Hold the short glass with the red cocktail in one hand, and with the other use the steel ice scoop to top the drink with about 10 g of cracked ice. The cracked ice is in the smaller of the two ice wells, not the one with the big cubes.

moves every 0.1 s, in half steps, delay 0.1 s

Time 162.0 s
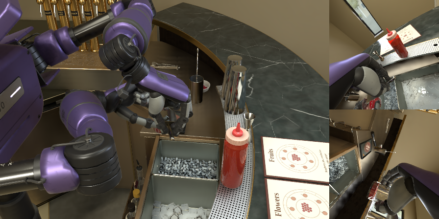C537 R490697504590536477525500597074t526529718i542629719m511629719r482575598l461573589e450634380 L500677461498600503402499482010t526437718i542402720m511401719r482425598l461427589e466605574

L493494530487500496500
L490490531480500495500
L489484528478498494500
L490478526477498493500
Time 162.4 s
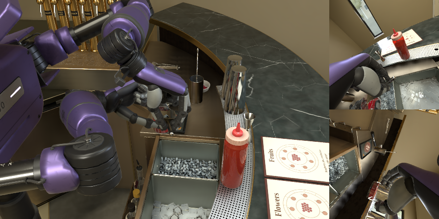C537 R490697504590536477525500597074t526529718i542629719m511629719r482575598l461573589e450634380 L500676466503599490402501481010t525437718i542402720m511401719r482425598l461427589e462609589

L491474520477498491500e479526563
L489476519477498491500e477528562
L490474517477498491500e478534560
Rt502531495 L491476520477498491500e475534557
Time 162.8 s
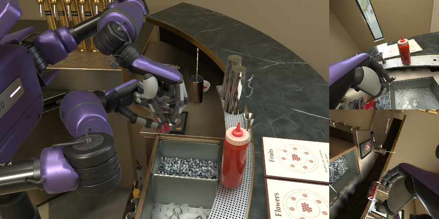C537 R490697504590536477525500597074t526529718i542629719m511629719r482575598l461573589e450634380 L499671469510596474402505480010t525437718i542402720m511401719r482425598l461427589e457612600

L491478518478500494500
L491482514482500496500
L493484510487498496500
L495490506
